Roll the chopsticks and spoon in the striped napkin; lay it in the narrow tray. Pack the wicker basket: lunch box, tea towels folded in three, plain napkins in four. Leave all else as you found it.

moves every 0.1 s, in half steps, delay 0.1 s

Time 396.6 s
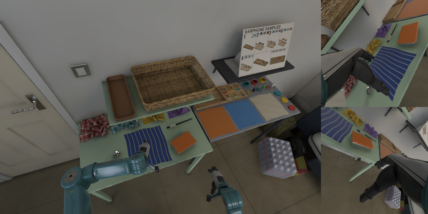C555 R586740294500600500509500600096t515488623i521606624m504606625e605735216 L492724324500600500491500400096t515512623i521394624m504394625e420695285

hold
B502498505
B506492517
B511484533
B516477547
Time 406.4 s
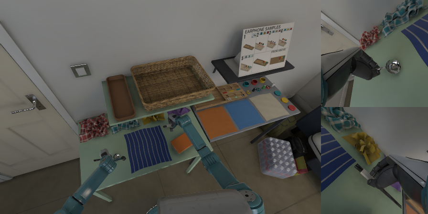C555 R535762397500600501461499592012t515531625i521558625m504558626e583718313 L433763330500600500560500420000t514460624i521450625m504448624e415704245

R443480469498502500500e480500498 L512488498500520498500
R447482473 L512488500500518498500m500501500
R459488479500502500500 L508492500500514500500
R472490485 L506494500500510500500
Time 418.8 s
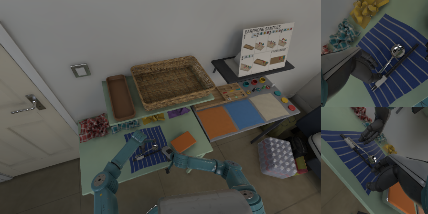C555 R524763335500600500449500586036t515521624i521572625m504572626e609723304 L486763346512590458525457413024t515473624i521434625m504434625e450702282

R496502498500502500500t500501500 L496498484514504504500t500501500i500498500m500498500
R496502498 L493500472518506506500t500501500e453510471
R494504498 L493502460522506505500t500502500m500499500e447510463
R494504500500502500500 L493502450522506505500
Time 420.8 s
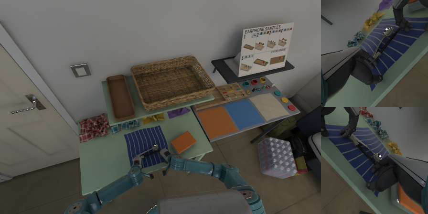C555 R522771334500600500452500588034t515522624i521571625m504571626e606726301 L481771321500600500516500401034t515478624i521429625m504429625e426712254

hold
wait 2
R500502500 L500502502
R500504500t500502500i500498500m500498500 L500504500t500498500i500502500m500502500
Rt500503500i500497500 Lt501497500i500501500m500501500
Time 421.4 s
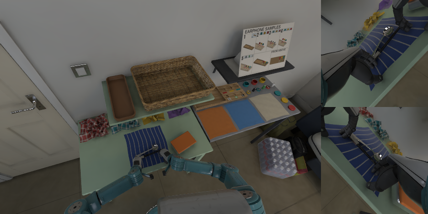C555 R522772334500600500452500588034t515522624i521571625m504571625e606726301 L481772321500600500516500401034t515478624i521429625m504429625e426712254

Rt501509499i500494499m500497499 Lt501491499i500504500m500502500
Rt501513497i500491498m500495498 Lt502485497i500508499m500504499
Rt501513497i500491498m500495499 Lt501486497i500508498m500505499
Ri500493498m500496499 L500502500t501484495i500511497m500507498
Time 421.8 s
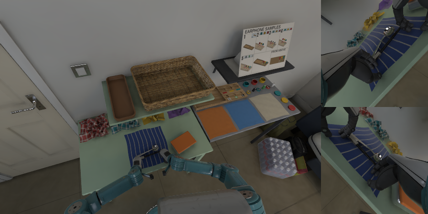C555 R522772334500600500452500588018t516532623i521564624m504566624e606727301 L481772321500600500516500401019t516467623i521434625m504433625e426712254

Rt500507499i500494499m500496500 Li499508498m500506499
Rt500506499i500495499m500496500 Lt501493498
Rt500508498i499495499m500495500 Lt499512505i500495503m500499502
Rt500507498i499495499m500495499 Lt499512505m500497502
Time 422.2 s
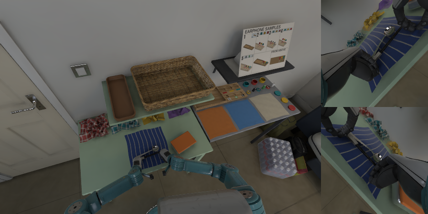C555 R522772334500600500452500588002t516541621i521556623m504561624e606727301 L481772321500600500516500401000t517456619i520443623m504439623e426712254

Ri500495499m500496499 Lt499510504m500499501
Lt499502501
Rt500502500i500497500 Lt500496499i500502499m500502499
Rt500500501i500499500m500499501 Lt500491497i500505498m500503499
Ri500498500 Lt501489497i500507498m500504499
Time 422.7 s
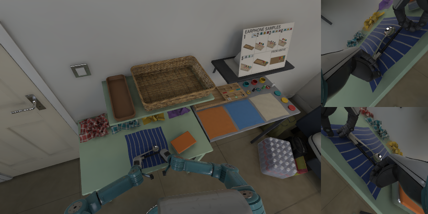C555 R522772334500600500452500588000t516544621i521554623m504557623e606727301 L481772321500600500516500401011t515465624i521439625m504438625e426712254

Rt501503499i500497499m500498500 Lt502484494i500510497m501505498
Rt501505499i500495499m500497500 Lt502484493i500510496m501505498
Rt501508497i499494498m500497499 Lt502486494m500505499
Rt501508497i499493498m500497499 Lt499509504i500498502m499500503
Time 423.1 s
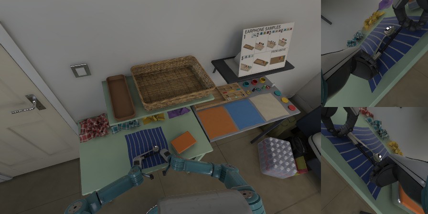C555 R522772334500600500452500588000t516543621i521554623m504555624e606727301 L481772321500600500516500401000t516453620i521445623m505444622e426712254

Rt501507498i499494498
Rt501505498i500495498m500499500 Li500499502
Rt501504499i500495499 Lt501495499i500502499m500501499
Rt501506498i500494498 Lt502485495i499507497m501504498
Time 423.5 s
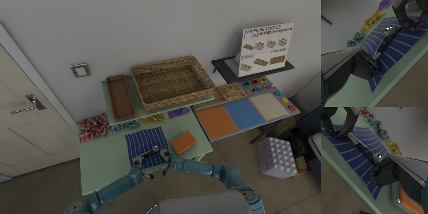C555 R522772334500600500452500588000t515544622i521553624m504553623e606727301 L481772321500600500516500401002t515461624i521444625m504444625e426712254

Rt502514494i499489496m500496499 Lt503477491i499512495m501507497
Rt503518492i499487494m500495498 Lt502481491i499511495
Ri499486494 Li499512495m500505498
Rm501496498 Lt500506503i500498502m500498502
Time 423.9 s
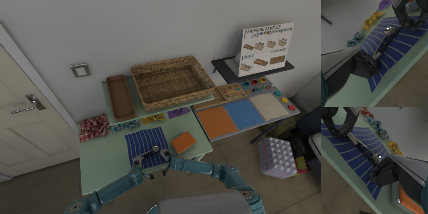C555 R522772334500600500452500588000t515546621i521553624m504551623e606727301 L481772321500600500516500401000t515453621i521446624m505448623e426712254

Lt500504503i500501501m500501502
Rt503517492 Lt500502502i500502501m500502501
Rm500496498 Lt501497500i500504500m500504500
Li500505500m500505500
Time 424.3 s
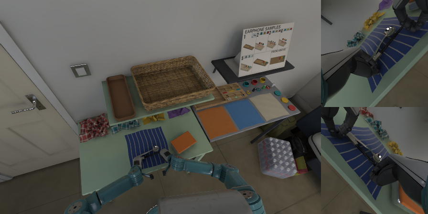C555 R522772334500600500452500588000t515546622i521552624m505551623e606727301 L481772321500600500516500401000t515457624i521446625m504448625e426712254

Rt503516492 Lt501502501i500499500m500496500
R502496498500500502500t502511496i499490496m500498500 L500498496500502500500t501508499i500495499m500491500
R504492494502500502500t501499500i499499499m500504501 L500494494502500500500t500503499i500498499m500495499
R504488494504500502500t500489503i500506501m500508502 L500490492506500500500t500506499i500494499m500495500
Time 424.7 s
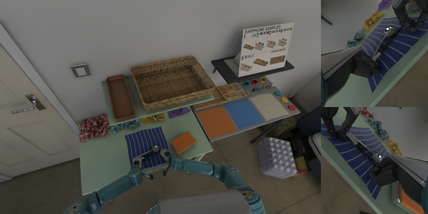C555 R522771334499600500452499588000t515546622i521553625m504551624e607727301 L481771321500600501515501401001t515461625i521446626m504444625e425712254

R502490494506500502500t500491503i500504501m500506502 L502490492506500500500t500502500i500497500m500499500
R502494494506500504500t500488502i500508501m500508501 L502494492506500502500t500507500i500493500m500494500
R504498492506500504500t500495500i500503500m500503500 L502498492506500502500t500503500i500497500m500497500
R506500490506500504500t500493500i500507500m500507500 L502500492506500502500t500507500i500493500m500494500
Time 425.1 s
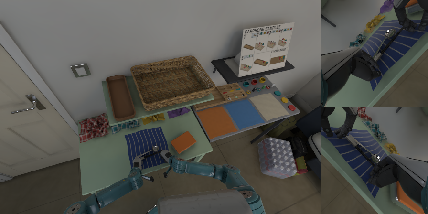C555 R523770333497600505452495588010t515534625i521560626m504560625e609727299 L481770319499600505515505401011t515466624i521440625m504440625e424712252

R504502490506500504500t501498500i500501500m500501500 L502502490506500502500t500503500i500498500m500498500
R504504490506500504500t501494500i500506500m500506500 L502504490508500502500t500507500i500494500m500494500
R506504488506500504500t500498500i500502500m500502500 L504502490508500500500t500503500i500498500m500498500
R506502488508500504500t500493500i500507500m500507500 L504502488508500500500t500506500i500494500m500494500
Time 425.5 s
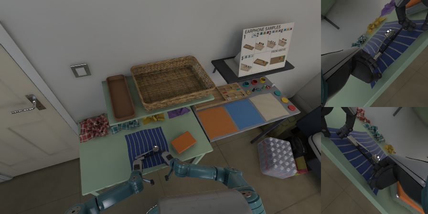C555 R523770331495599509452489587020t515529624i521564625m504565625e611728297 L481770318498599510515511402022t515472624i521435625m504435625e424713250

R504502490508500504500t500498500i500502500m500502500 L502504488508500502500t500502500i500498500m500498500
R504504488508500504500t500493500i500507500m500506500 L502504488510500502500t500506500i500494500m500493500
R506504490508500504500t500498500i500502500m500501500 L504504488510500502500t500503500i500498500m500498500
R506504488508500504500t500493500i500506500m500506500 L504504488508500502500t500507500i500493500m500494500
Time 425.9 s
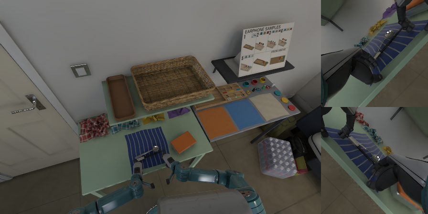C555 R524771328492599515453483586031t515524624i521570625m504570625e613729294 L482771315498599517515517403032t515476624i521430625m504429625e424715247

R506504490508500504500t500497500i500501500m500502500 L502504490508500502500t500503500i500498500m500498500
R504506490506500504500t500492500i500506500m500507500e512500494 L502508490508500502500t501509501i500493500m500493500
R504506492506500504500i500505500 L502510490508500502500t501510501m500495500
R502508496506500504500 L502516492506500500500t501513501i500496500
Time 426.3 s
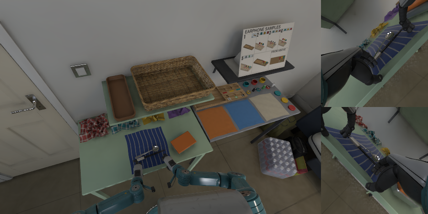C555 R525772326489597520453477585042t515518624i521575626m504575625e616729291 L482771314496597523515524404038t515476623i521424625m504424625e424717244

R502514496506500504500 L502522492504500500500t501514501
R502516498506500504500 L502530492504500502500t501516501
R502516500506500504500t500501500i500499500m500499500 L502534492506500502500t502517502i500501500m500501500
R500512500508500504500 L500536492508500502500t502519502e508512490
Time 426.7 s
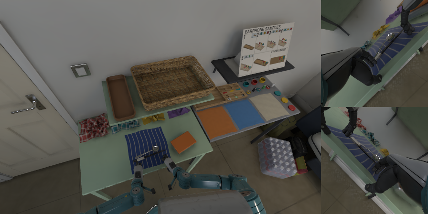C555 R526774326486596525454472584048t515515624i521578626m504578625e617730289 L483771313496596528515529405039t513476622i521422625m504421625e424718242

R500510498510500506500t500502500i500498500m500498500 L500538492512500504500t503513503i500502500m500502500
R502510496514500508500t500505500i500498500m500499500 L500540490516500504500t503511503
R504512494516500510500t500502500i500498500m500498500 L500542488518498504500t503509503i500502500m500502500
R504512492518500510500t500503500i500497500m500499500 L500544488522498505500t503507503i500503500
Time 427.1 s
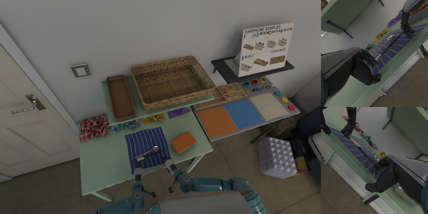C555 R526775325481592534456461581044t515518624i521577626m504578625e619731285 L483771312495592538514538409032t512471621i521423625m504423625e425719239

R504512490520500512500t501506499i500494499m500497500 L502544490526498505500t503512504m500503500
R504512488522500511500t500501500i500497500m500496500 L502542492528500505500m500502500
R504512488522500513500t500504500i500495500m500498500 L502538490526500505500i500502500m500502500
R504512488522500513500t500499500i500498500m500498500e500506480 L504536488526500505500t503525507e524522489
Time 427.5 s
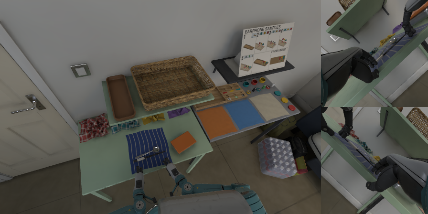C555 R526776323474583549460445573039t515522624i521575626m504576625e620732279 L484773310492583555513555418017t514458618i521426625m504426625e427723234

R502510488522500511500t500501500i500497499 L506536486524500505500t503530508i500502500m500502500
R502510488522500511500t500507499i500493499m500496500 L508534486522500505500t503536509
R504508488520500512500t500501500i500495500m500495500 L508534484520500504500t504541509i500502500m500502500
R504506492518500510500t500503500i500496500m500498500 L508532486518502504500t505548508m500502500
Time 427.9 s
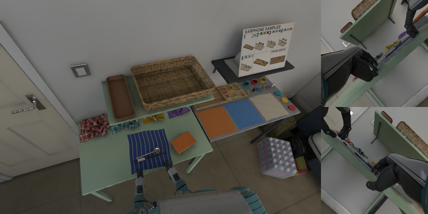C555 R527777321466571562466430562033t515525624i521574625m504574625e620734275 L485774308489570570511571431010t515453617i521428625m504428625e431727231

R502506494514500508500t500498501i500498500m500498500 L506530488514502504500t504551507i500502500m500502500
R500504496510500508500t500501500i500497499 L502510500514500504500t500517501m500502500
R500502494508500506500t500506499i500493499m500496499 L502504496508500502500t497486500
Rt500501500i500498500m500499500 L502502496504500500500t497478500i500502500
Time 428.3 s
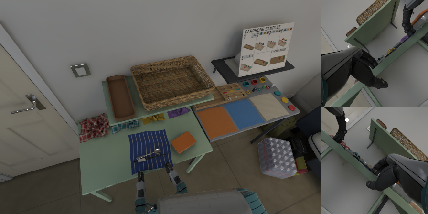C555 R527777320462562568470422555031t515525624i521572625m504572625e619735273 L486778306488562577509578438052t518496625i521429626m504429626e435730230

Rt500504499i500496499m500498499 Lt498484499m500503500
Rt500496501i500499500m500499500 Lt499492499i500502500
Rm500498500 Li500503499
Lm500503499
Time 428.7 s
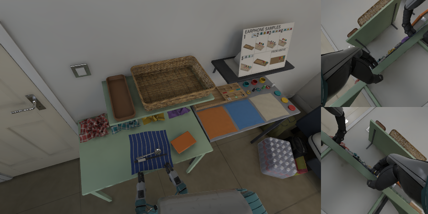C555 R527777320462561569471421554028t515527624i521570625m504570625e618735273 L486777306488561578509579439032t515477625i521430626m504430626e436730230

Ri499498500 Lt500502500i500499500m500500499
Rm500498500 L498498500498500500500i500498500
L498494498496500500500i500498500m500499499
Ri500497500 L496490498496500500500t500504500i500496500m500496500
L498490498496500498500t500502500i500498500m500497500
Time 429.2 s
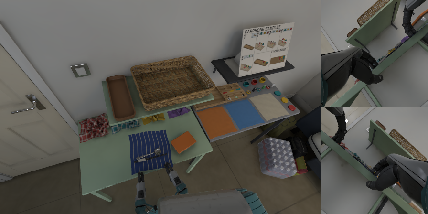C555 R527777320462561569471421554030t515525625i521570626m504570625e618735273 L486777305488562577509578438034t515478625i521429625m504429625e435730230

Rm500498500 L496496502494500498500t500505500i500495500m500494500
L496502508494500498500t500502500i500498500m500498500
L494504516494500500500t500506500i500494500m500494500
Ri500497499 L492504520494500500500t500502500i500498500m500499500
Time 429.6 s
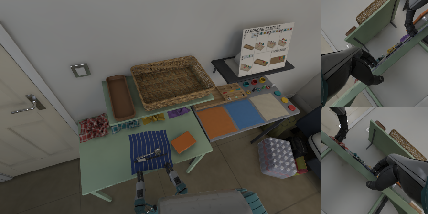C555 R527777320462561569471421554030t515525625i521570626m504570626e618735273 L485776306489565575510576435043t515482625i521424625m504424625e433729229

L493502522494500498500t500506500i500494500m500494500
L490502520t500502500i500498500m500499500
R502500502 L492502516496500500500t500506500i500494500m500493500
R502496502m501498499 L494506510i500495500
